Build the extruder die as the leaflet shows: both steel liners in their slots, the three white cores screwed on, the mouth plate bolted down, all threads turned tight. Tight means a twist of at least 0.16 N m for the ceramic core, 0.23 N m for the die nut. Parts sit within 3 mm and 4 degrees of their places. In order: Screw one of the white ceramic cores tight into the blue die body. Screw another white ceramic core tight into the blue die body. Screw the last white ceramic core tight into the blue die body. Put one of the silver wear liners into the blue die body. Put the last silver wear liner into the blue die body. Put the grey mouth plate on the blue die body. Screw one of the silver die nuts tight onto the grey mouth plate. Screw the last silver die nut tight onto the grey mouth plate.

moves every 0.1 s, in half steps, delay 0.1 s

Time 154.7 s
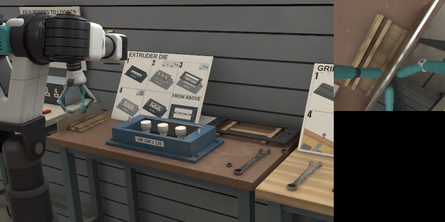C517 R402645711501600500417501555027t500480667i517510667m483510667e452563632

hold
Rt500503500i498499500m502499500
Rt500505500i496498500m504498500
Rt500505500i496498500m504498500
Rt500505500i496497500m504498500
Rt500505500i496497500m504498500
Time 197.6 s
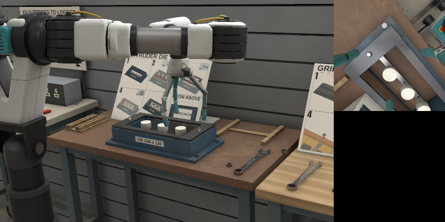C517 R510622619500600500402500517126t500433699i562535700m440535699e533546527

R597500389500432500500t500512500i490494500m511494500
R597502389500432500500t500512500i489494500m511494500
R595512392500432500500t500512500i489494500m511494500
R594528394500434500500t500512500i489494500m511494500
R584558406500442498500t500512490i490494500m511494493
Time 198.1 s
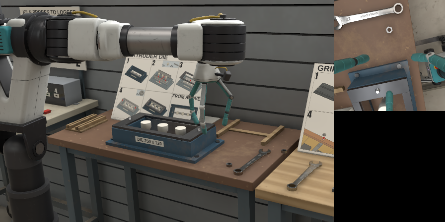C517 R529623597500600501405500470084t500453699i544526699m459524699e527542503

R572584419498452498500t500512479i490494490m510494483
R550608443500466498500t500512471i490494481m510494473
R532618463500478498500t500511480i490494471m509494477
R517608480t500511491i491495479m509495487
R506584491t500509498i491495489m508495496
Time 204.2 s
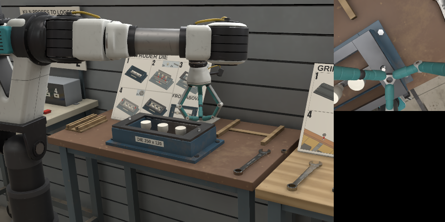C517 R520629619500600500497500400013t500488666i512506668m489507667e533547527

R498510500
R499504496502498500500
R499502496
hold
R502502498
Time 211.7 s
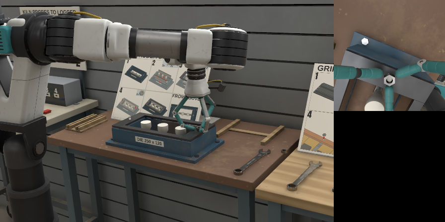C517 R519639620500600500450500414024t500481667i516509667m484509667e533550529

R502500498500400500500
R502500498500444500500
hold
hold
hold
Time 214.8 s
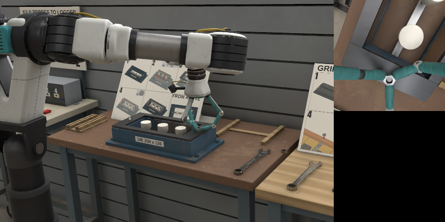C517 R519639620500600500576500565013t500487667i511506667m489507667e532553528

R502500498500644500500
R502498498500644500500
R502498498500644500500
R502500498500642498500m503496498
R502500498500634498500
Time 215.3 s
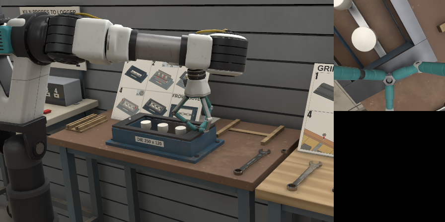C517 R519639620500600500595500469013t500487667i511506667m488507667e532554528

R501500496502598500500
R501498496502556500500
hold
hold
hold
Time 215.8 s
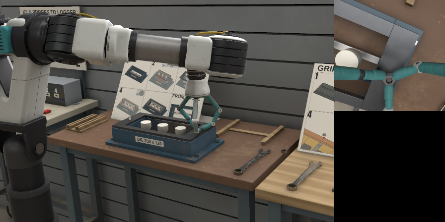C517 R519639620500600500573500432013t500487667i511506667m488506668e532555528

hold
R500500498500496500500t500502499i498499499m502499499
R500500498500484500500t500501500i499500500m500500501e503496514
R500500498500446500500t500499500i501501500m499500500
R501500496500406500500t500498500i502501500m499501500
R501500496500374502500t500497499m498501499
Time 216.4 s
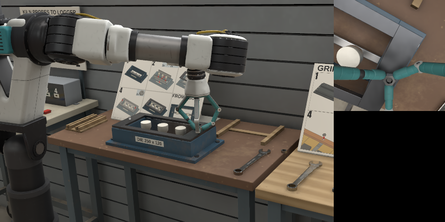C517 R519639620501600500587499451016t500486667i512508668m486507668e532554528

R501500496500362502500t500497500i502501500m498502500
R502500498500356500500t500497500i503501500m497502500
R500500498500356500500m498501500e502494512
R500500498500354500500i502501500
R500500498500354500500
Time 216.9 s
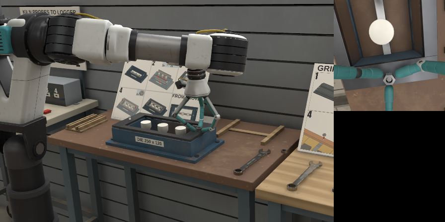C517 R519639620500600500588500547024t500482667i516509668m483509668e532553528

R501502496500354500500
R502502498500354500500m500501500
R502500498500356500500
R502500498500356500500e501496518
R502500498500356500500
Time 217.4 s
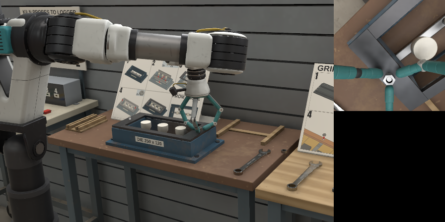C517 R519639620500600500505500600025t500482667i516509668m483510668e533552528

R502500498500354500500
R499502496500354500500
R500500498500354500500
R500500498500354500500
R502500498500354500500e503492514
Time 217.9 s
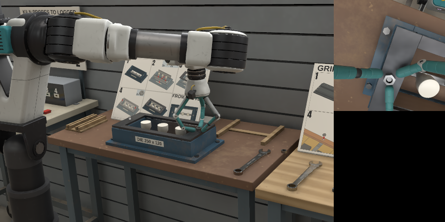C517 R519639620500600500417500556025t500482667i516509668m483510668e533552528

R502500498500354500500
R502500498500356500500
R501500496500356500500
R499502496500356500500
R499500496500354500500
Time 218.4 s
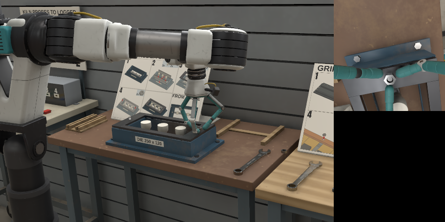C517 R519639620500600500409500459025t500482667i516509668m483510668e533550529

R499500496500354500500
R501500496500354500500e502492512
R502502498500362500500
R502500498500400500500
hold
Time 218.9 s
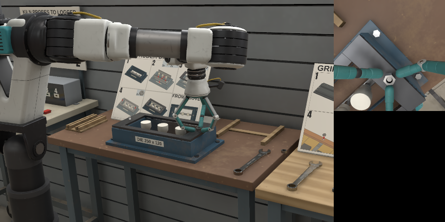C517 R519639620500600500483500402025t500482667i516509668m483510668e533549529

hold
hold
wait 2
Rt500505500i495497500m505497500
R502500498500504500500
R502500498500514500500t500505501i495497500m505497500
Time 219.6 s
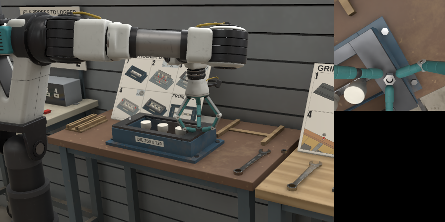C517 R519639620500600500491500400019t500485667i514508668m486508668e533549529

R502502498500530500500t500505501i495497500m505497500
R502502498502566500500t500501499i498499498m503498498
R501502496502602500500t500503496i495497496m505497496
R501502496502628500500
R502500498500638500500t500503498i495498497m504497497
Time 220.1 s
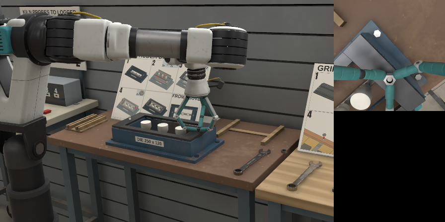C517 R519639620500600500453500412013t500487667i512506667m489507667e533550528

R502500498500642500500i495499498
R500500498500642500500e501504514
R500500498500644500500
R500498498500644500500
R502500498500644500500
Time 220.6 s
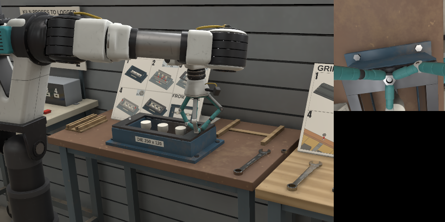C517 R519639620500600500400500492013t500487667i511506667m489507667e533551529

R502500498502642500500e500504512
R502500498502642500500
R500498498502642500500
R500500498500644500500
R502500498500644500500
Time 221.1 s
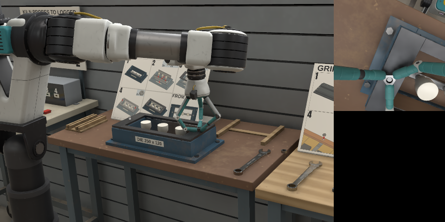C517 R519639620500600500440500580013t500487667i511506667m489507667e533552528

R502498498500644500500e501504514
R502498498500642500500
R502498498500642500500
R502500498502642500500
R502500498502644500500
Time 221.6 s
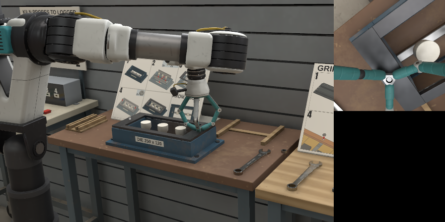C517 R519639620500600500536500593013t500487667i511506667m489507667e533553528

R502498498502644500500e500504510
R502498498500644500500
R502498498500642500500
R500500498500642500500
R502498498502642500500
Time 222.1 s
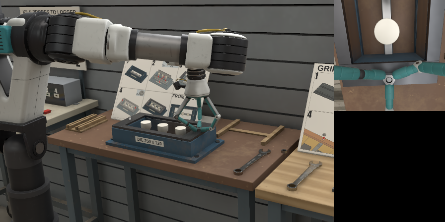C517 R519639620500600500598500520013t500487667i511506667m489507667e532554528

R500498498502644500500m503497498e500506512
R502498498502636500500
R502498498500598500500
R499498496500556500500
hold
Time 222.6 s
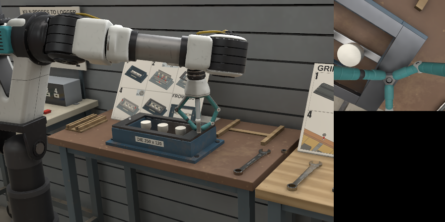C517 R519639620500600500577500436013t500487667i511506667m488506668e532554528

hold
hold
hold
R502500498500496502500t500502499i498499499m502498499
R502498498500484500500t500499500i499500500m500500501
R502498498500446500500i501500500m499501500
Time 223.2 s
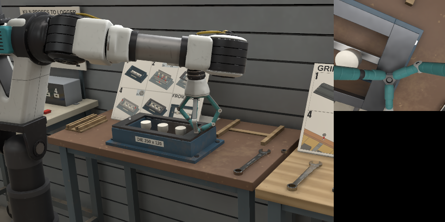C517 R519639620500600500574500433014t500487667i511506668m488507668e532554528

R500500498500406500500t500498500i502501500m499501500
R499500496500374500500t500498500m498501499e502496510
R501502496500360500500t500497500i502501500m498501500
R501500496500356502500i503502499m497502499
R502502498500356502500t500498500
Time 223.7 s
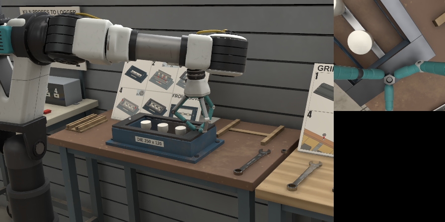C517 R519639620501600500600499498021t500483667i514508668m485508668e532553528

R502500498500356500500i502501500
R502500498500356500500e502494512
R500500498500354500500
R502500498500354500500m501500500
R502502498500354500500
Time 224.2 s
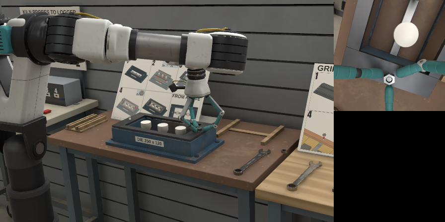C517 R519639620500600500554500584025t500482667i516509667m483509667e533552528

R502500498500354500500
R499500496500354500500
R499500496500354500500e502494512
R499500496500356500500
R502500498500356500500
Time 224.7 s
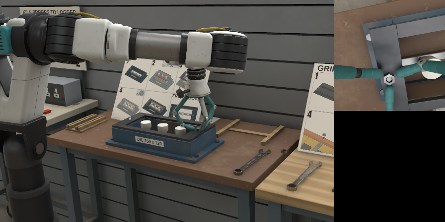C517 R519639620500600500455500589024t500482667i516509668m484509667e533551528

R502500498500356500500
R502502498498354500500
R502502498500354500500
R500500498500354500500e501498516
R499500496500354500500
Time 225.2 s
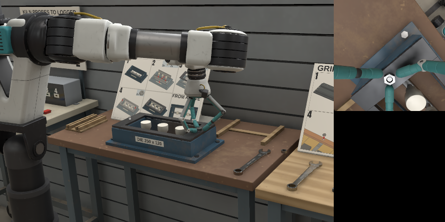C517 R519639620500600500400500508024t500482667i516509668m484509667e533551529

R499500496500354500500
R502500498500354500500
R502500498500356500500e503494514
R502500498500356500500
R502500498500362500500
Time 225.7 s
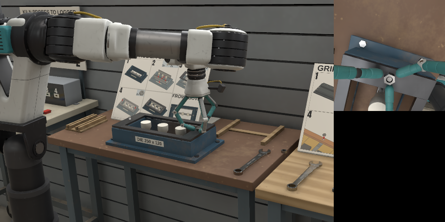C517 R519639620500600500441500419024t500482667i516509668m484509667e533550529

R502500498500400500500
R501502496500444500500
hold
hold
hold
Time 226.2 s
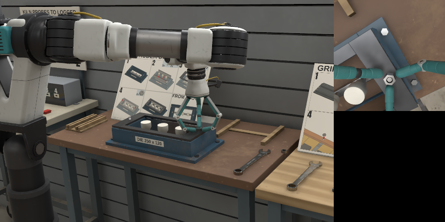C517 R519639620501600500492500400024t500482667i516509668m484509667e533550529

hold
R500500498500502502500t500505500i496498500m504498500
R500500498500506502500
R502500498500516500500t500505500i496498500m504497500
R502500498500530500500t500505500i496498500m504497500
R502500498500566500500t500499500i496497500m500499500
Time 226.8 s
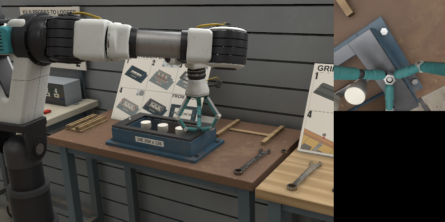C517 R519639620500600500484500401014t500487668i512507668m488507668e533550529

R501500496502600500500t500501498i498499498m502499498
R501502496502628500500t500504497i495498496m505497496e500502510
R500500498502638500500i496500497m504497497
R500500498500642500500i496499498m504497498
R500500498500642500500
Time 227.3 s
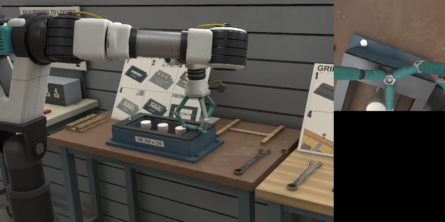C517 R519639620500600500417500444013t500488667i512506667m489507667e533550528

R500500498500642500500
R500500498500642500500m504496498
R500498498500644500500e501504514
R500500498500644500500
R500498498500644500500
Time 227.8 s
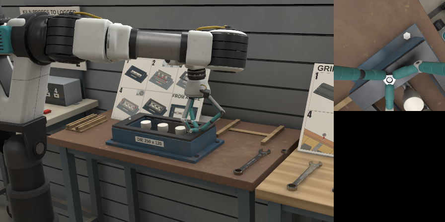C517 R519639620500600500409500541013t500487667i512506667m489507667e533551528

R500500498500642500500
R502500498500642500500
R502500498500642500500e501504514
R502500498500644500500
R502498498500644500500
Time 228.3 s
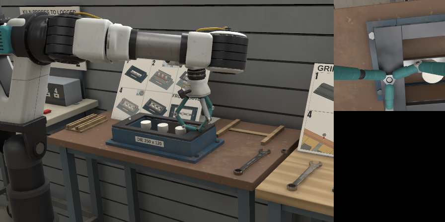C517 R519639620500600500486500599013t500487667i512506667m489507667e533552528

R502498498500644500500
R502498498500644500500
R502498498500644500500i495500498e500504512
R502500498500642500500
R502500498500642500500
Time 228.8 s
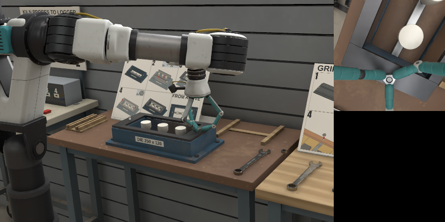C517 R519639620500600500577500564013t500487667i511506667m489507667e532553528

R502500498500642500500
R502498498500644500500
R502498498500644498500e502504508
R502498498500644498500
R502498498500636500500
